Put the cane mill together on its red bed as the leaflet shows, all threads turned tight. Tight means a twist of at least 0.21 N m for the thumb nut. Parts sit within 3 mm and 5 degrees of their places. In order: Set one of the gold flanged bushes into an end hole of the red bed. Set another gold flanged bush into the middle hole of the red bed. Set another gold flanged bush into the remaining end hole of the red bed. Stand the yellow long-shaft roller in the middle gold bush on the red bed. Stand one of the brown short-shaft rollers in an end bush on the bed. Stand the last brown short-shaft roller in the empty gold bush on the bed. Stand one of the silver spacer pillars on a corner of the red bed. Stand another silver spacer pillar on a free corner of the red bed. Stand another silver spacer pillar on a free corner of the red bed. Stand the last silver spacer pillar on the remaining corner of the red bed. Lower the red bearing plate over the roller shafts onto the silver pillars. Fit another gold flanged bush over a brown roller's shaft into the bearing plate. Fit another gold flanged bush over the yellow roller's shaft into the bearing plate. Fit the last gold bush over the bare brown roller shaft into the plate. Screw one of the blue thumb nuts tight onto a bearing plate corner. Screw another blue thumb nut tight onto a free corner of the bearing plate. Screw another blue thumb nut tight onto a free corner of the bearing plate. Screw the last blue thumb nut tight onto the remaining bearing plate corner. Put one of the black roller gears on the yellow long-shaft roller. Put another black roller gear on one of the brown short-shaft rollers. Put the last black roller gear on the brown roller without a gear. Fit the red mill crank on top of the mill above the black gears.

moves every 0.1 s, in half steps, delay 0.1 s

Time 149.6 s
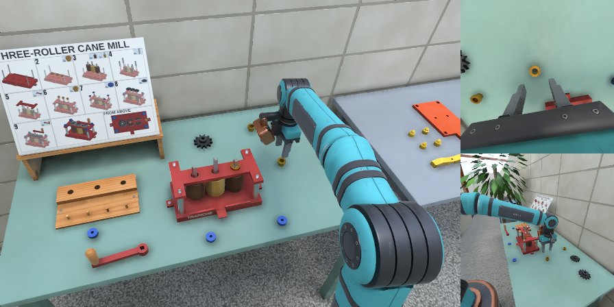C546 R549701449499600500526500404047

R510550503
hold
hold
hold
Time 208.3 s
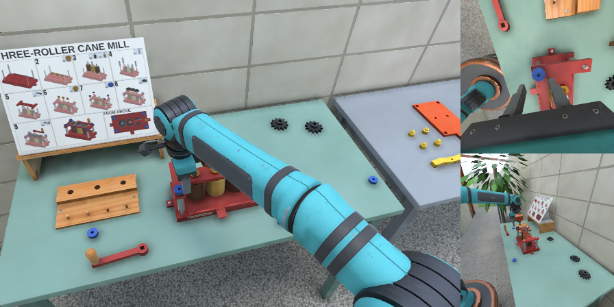C546 R475678394501600500463500593046

R659524490500436500500
R662534489500426500500
R663540488500422500500
R664546489500420500500
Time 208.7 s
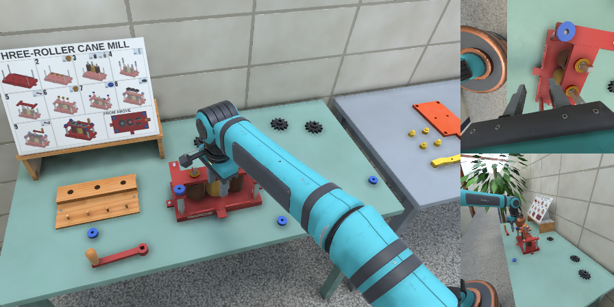C546 R499681393500600500435500576046

R662552488501422499500
R654562489502426499500
R643570490502434499500
R621578491502446499500
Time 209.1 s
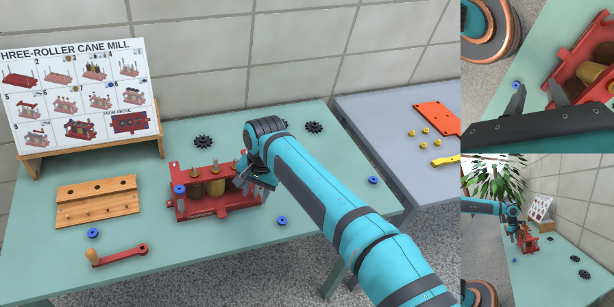C546 R525689391499600500409499541046

R599584493501460497500
R569580494501474498500
R542572496
R520548497
